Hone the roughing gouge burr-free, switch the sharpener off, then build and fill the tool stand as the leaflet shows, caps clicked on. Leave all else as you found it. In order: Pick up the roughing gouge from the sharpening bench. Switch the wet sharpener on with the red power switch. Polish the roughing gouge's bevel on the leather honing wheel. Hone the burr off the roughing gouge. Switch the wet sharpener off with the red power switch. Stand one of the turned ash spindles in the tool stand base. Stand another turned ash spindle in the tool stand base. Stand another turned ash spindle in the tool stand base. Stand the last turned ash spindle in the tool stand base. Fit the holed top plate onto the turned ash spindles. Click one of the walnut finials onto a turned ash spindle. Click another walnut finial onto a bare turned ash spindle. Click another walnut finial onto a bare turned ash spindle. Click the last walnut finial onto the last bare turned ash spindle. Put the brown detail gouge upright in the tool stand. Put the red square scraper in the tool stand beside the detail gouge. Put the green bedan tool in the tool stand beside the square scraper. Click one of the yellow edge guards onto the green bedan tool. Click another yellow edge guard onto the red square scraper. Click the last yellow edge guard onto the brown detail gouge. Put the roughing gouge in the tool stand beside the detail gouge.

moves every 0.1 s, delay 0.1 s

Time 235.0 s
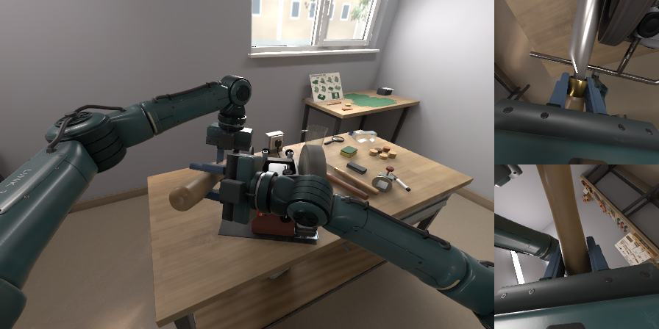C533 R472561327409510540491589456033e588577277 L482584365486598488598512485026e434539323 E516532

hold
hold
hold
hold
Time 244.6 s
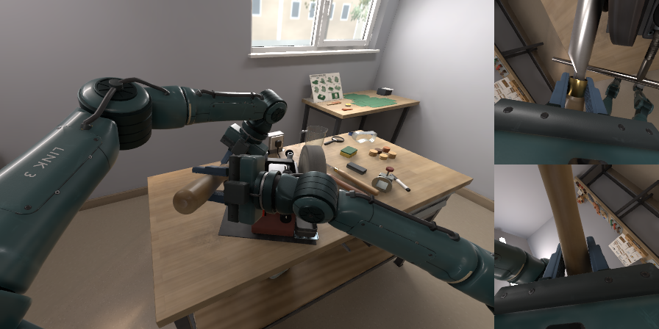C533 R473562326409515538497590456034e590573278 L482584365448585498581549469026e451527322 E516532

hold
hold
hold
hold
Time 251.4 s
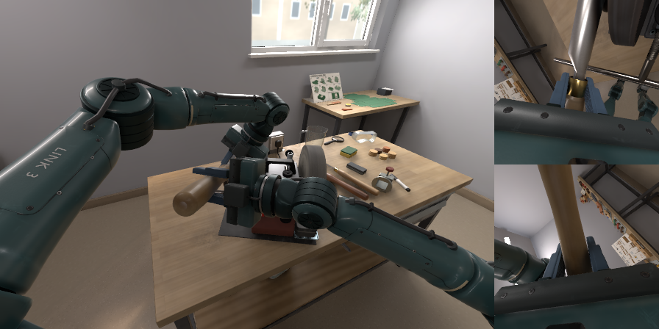C533 R473563326409512539493590457034e590576277 L482585365445584500579552468026e452527322 E516532

hold
L501504497499501500500
R500499500499500501500
hold
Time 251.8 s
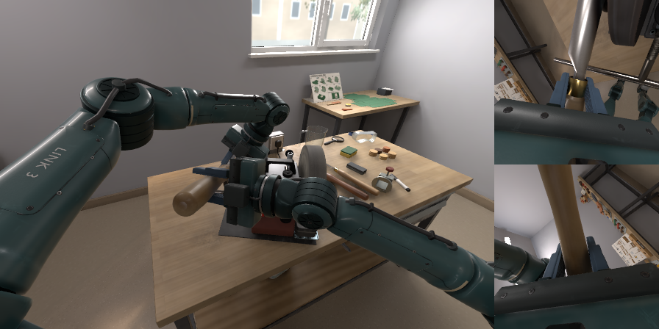C533 R473563326409512539493590457034e590577276 L482585365445583500579552467026e452527322 E516532

L500504498499500500500
hold
hold
hold
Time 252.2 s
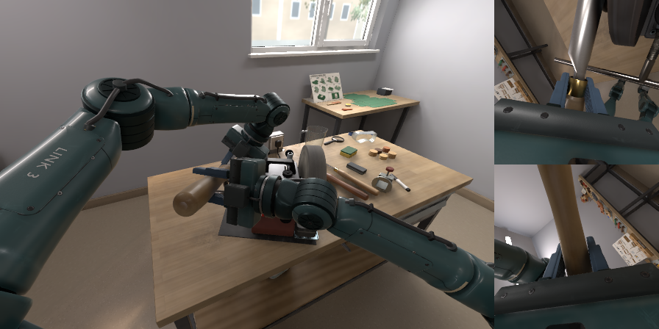C533 R473563326409511539492590457034e590577276 L482585365445583500579552467026e452527322 E516532

hold
hold
hold
hold
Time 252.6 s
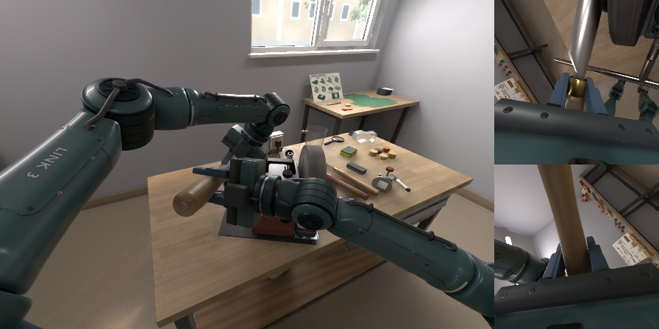C533 R473563326409511539492590457034e590577276 L482585365445583500579552467026e452527322 E516532

hold
L501504497499501500500
hold
hold
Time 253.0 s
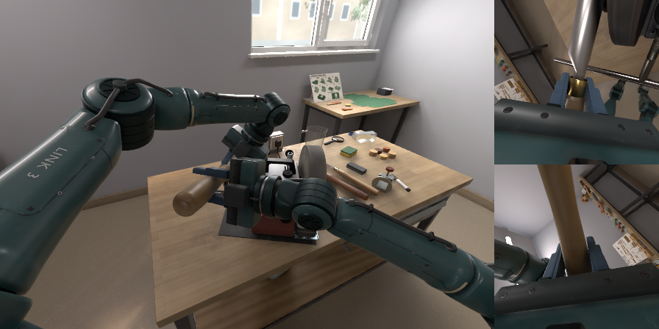C533 R473563326409511540492590457034e590577276 L482585365445583500579552467026e452527322 E516532

hold
L500504498
R500499500499500500500
hold
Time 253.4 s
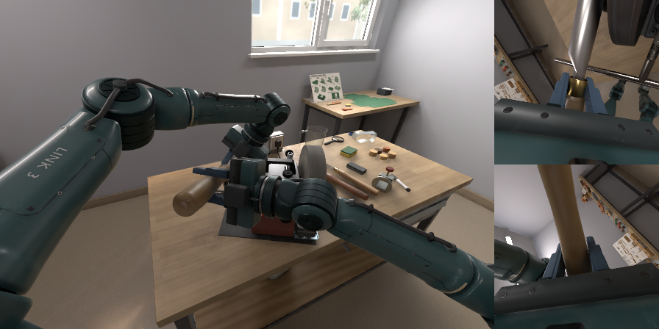C533 R473563326409511539492590457034e590577276 L482585365444583500579553467026e452527322 E516532

hold
hold
L500504497499500500500
hold
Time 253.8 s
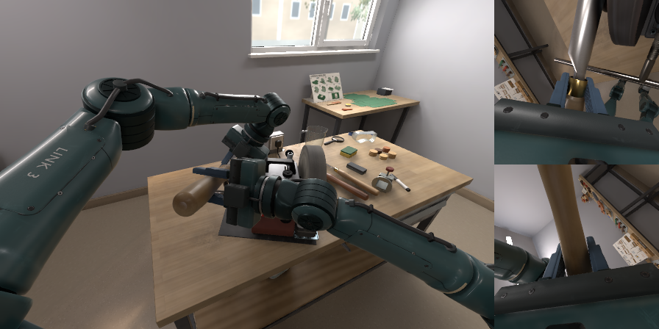C533 R473563326409511539492590457034e590577276 L482585365444583500578553467026e452527322 E516532

hold
L501504498
hold
hold
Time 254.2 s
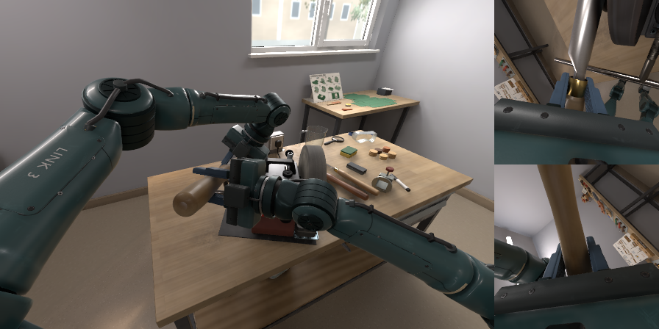C533 R473563326409511540492590457034e590577276 L482585365444583500578553467026e453527322 E516532

R500499500
hold
hold
hold
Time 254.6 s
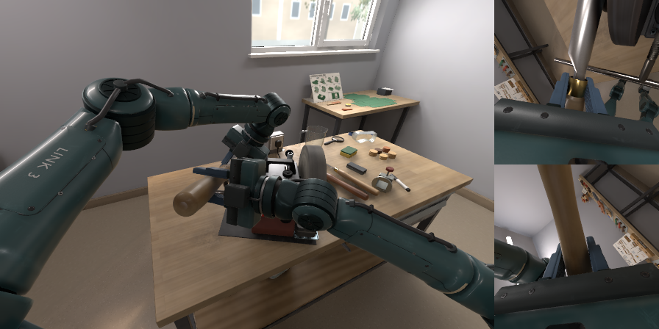C533 R473563326409511540492590457034e590577276 L482585365444583500578553467026e453527322 E516532

hold
hold
hold
hold
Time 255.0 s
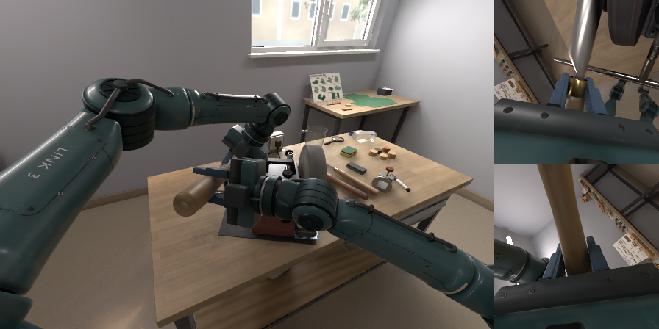C533 R473563326409511540492590457034e590577276 L482585365444583500578553467026e453527322 E516532

hold
hold
hold
hold
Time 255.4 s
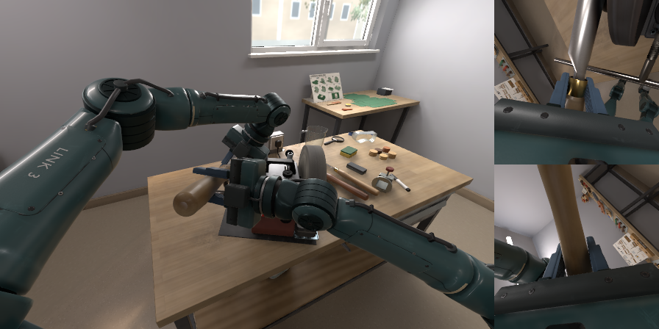C533 R473563326409511540492590457034e590577276 L482585365444583500578553467026e453527322 E516532

hold
hold
hold
hold
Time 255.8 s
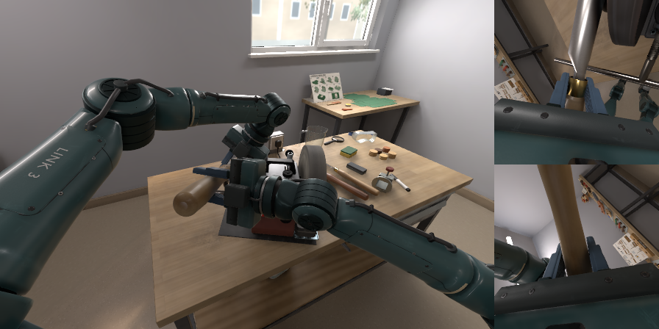C533 R473563326409511540492590457034e590577276 L482585365444583500578553467026e453527322 E516532

hold
hold
hold
hold
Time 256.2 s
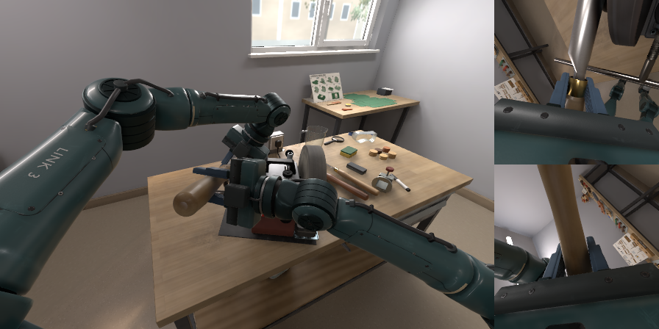C533 R473563326409511540492590457034e590577276 L482585365444583500578553467026e453527322 E516532

hold
hold
R499488500499500500526 L501493497498497493500
R499477500499500499500e500483508 L501482497498493486500
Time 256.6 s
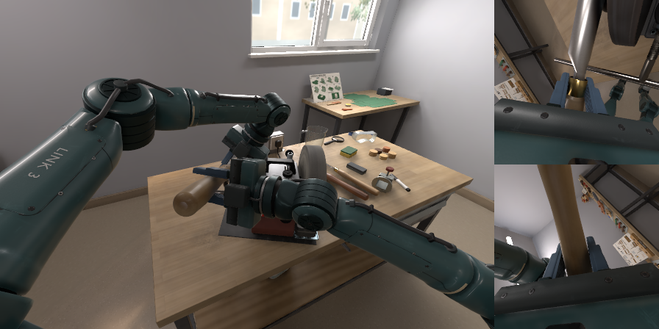C533 R473560326409511540491590456037e589576277 L482584364447585498581549467026e451526321 E516532

R498478498500499498500 L501477497499491483500
R498485496501499498500 L501479496500492483500
R499491495501499497500 L502484494500492483500
R499494494502499497500 L503487493500492484500
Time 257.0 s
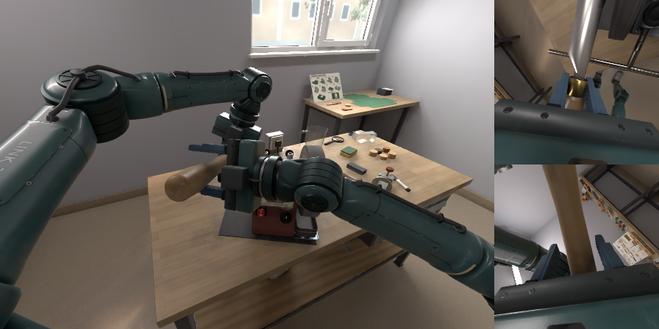C533 R473553325409513538495590457060e589570280 L482576363472596493594526479026e439523321 E516532

R499496493503499497500 L502489492500493484500e471497495
R500497493503499496500 L502489492501493483500e469498494
R500498493503499496500 L502489492501493483500e469500493
R499498493503499497500 L502490492500493483500
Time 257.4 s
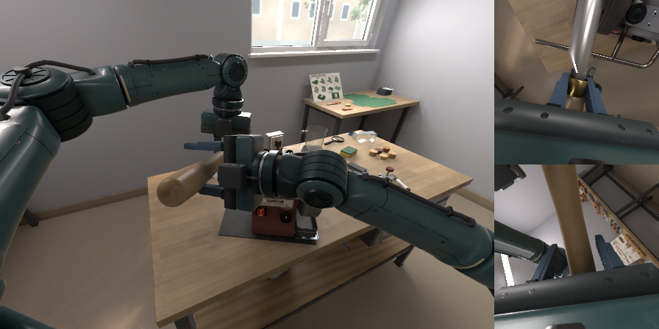C533 R473551322409517538501592461060e590567280 L483572359498600493600501490026e425523318 E516532

R499498493503499497500 L503490492500493483500
R499498493502498496500 L502490492501493483500
R499498493502498496500 L502489491501494483500
R499497493503499496500 L502489491500494483500
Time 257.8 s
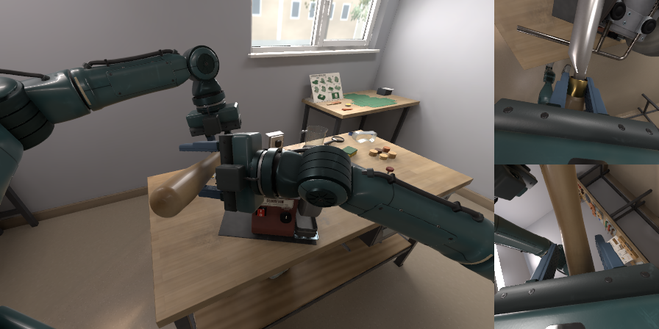C533 R472550319409520536507593465060e591564281 L485568356525597496597475500026e412526314 E516532

R500497493503499497500 L501489492500494483500
R500497493503499497500 L501490493500494483500
R499498493502499496500 L501490493501495482500
R499498493502499496500 L501489492501495482500
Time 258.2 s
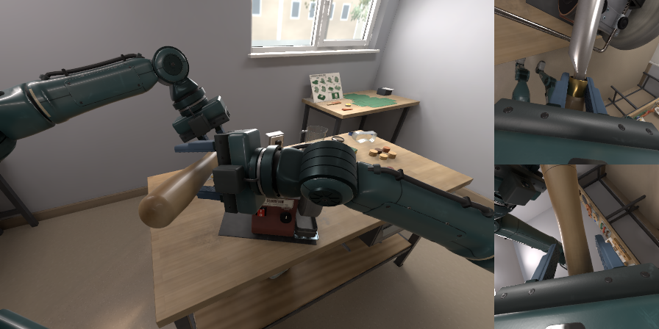C533 R472549316410524536512594469060e591561282 L485564352550586501586450508026e400532308 E516532

R500497493503499497500 L501490492500495482500e476511483
R501497494503499497500 L501490493500495483500e479508483
R503497496502499497500 L501491495500496483500
R505497497502500497500 L501492496500497482500
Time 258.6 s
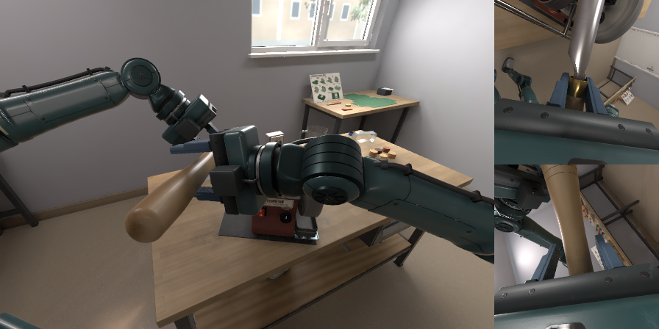C533 R472548314410527535517595473060e591558282 L486560350571570506569429513026e390536301 E516532

R508496499502501497500 L500492497499497482500
R510496500501501497500 L500493498499497482500
R511496500501501497500 L500493498499497482500
R510496500501501497500 L500494499499497484500
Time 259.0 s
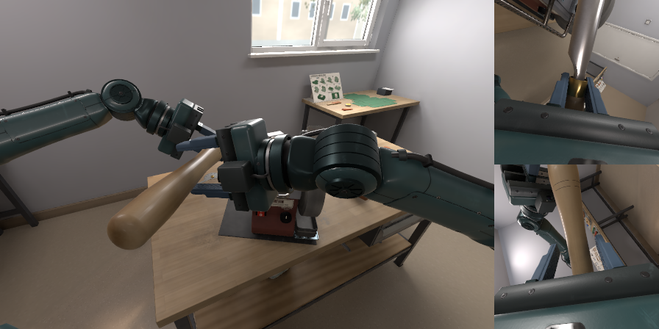C533 R477546314412530537521594475060e594554281 L486557348588547509546413516026e384542294 E516532

R506498500e504492498 L500496499499498490500
hold
hold
hold
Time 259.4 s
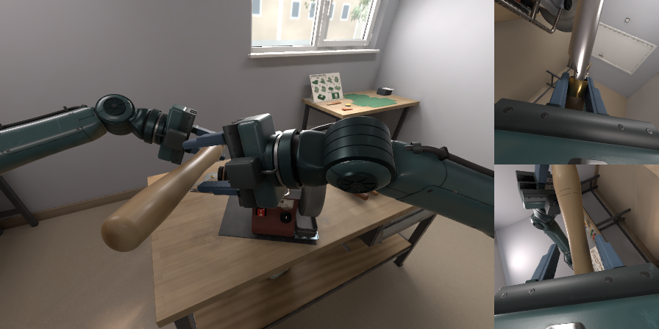C533 R478546314413531538523594475060e596552280 L486556348591540510538409517026e382544292 E516532

hold
hold
hold
R500501500
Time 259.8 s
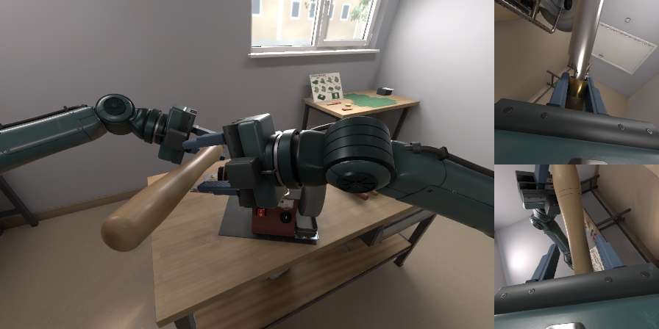C533 R478546314413531538523594475060e596552280 L486556348591540510538409517026e382544292 E516532

hold
hold
hold
hold
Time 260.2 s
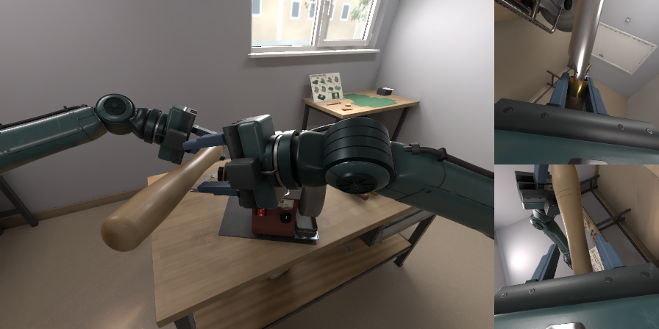C533 R478546314413531538523594475060e596553280 L486556348591540510538409517026e382544292 E516532

R505498500501500499500 L500496499499499492500
R509496500501501497500 L500494499499498484500
R510495500501501497500 L499494499499498482500
R510496500502501497500 L499494499498498483500
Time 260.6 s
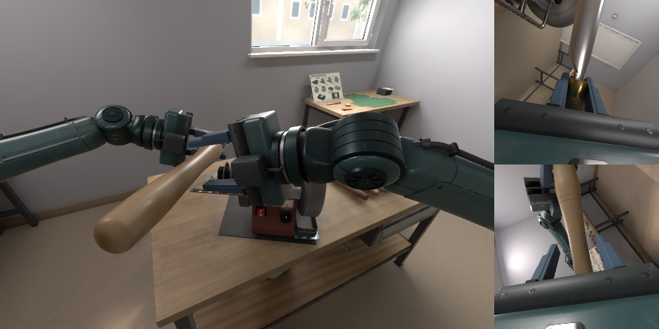C533 R481545314414533539525594476060e598551279 L486554348597522511520404518026e380547290 E516532

R509497501 L499495500498498486500
R507498500500501498500 L500496500499498489500
R505498500500501498500 L500496499499499491500
R505498500501501499540 L499497499498499492500
